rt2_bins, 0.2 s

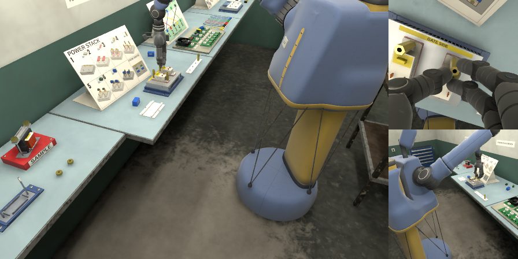R 768 -202 928, -1 0 -100, -13 -99 0, 0, tips 0 -13 176, 15 13 178, -15 1 174. Base. Camera 751 1184 1579, -10 -77 -63, -99 11 3

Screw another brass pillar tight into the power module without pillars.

0 129 130 128 126 128 51 255 128 129 127 128 127 127 128 128 128 128 128 128
